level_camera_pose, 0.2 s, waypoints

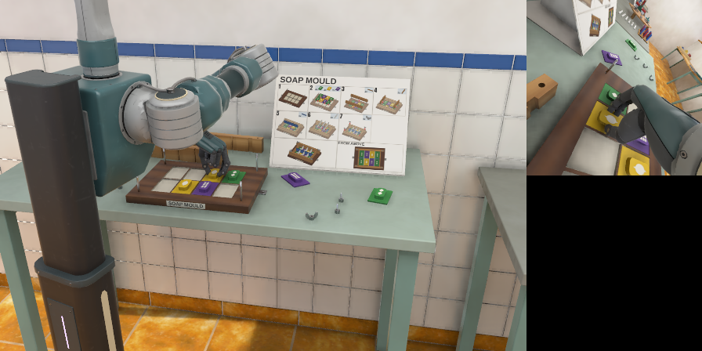R -150 631 1418, 1 100 -1, 97 -2 -25, 21, tips 15 27 124, 24 63 126, 6 64 125, -11 43 56, -22 42 51. Base. Camera 669, 0 42 91, 100 1 0
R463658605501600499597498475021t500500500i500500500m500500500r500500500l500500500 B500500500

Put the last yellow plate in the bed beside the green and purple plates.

R463658604501600500597499475006t502517495i499491497m500493497l501499501
